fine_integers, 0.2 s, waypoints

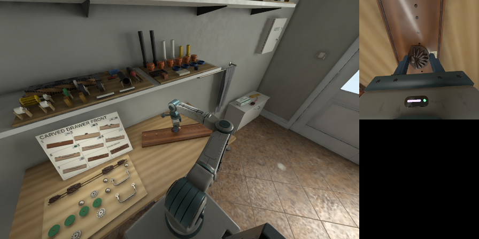R 507 -329 72, 0 1 -100, 86 -50 -1, 53. Base. Camera -14 93 767, 55 -50 -67, -67 -74 0
50657,-32933,7220,-27146,-15627,-8,5257,0,0,0

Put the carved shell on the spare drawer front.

50631,-33144,6917,-27163,-15629,6,3919,-2,0,4
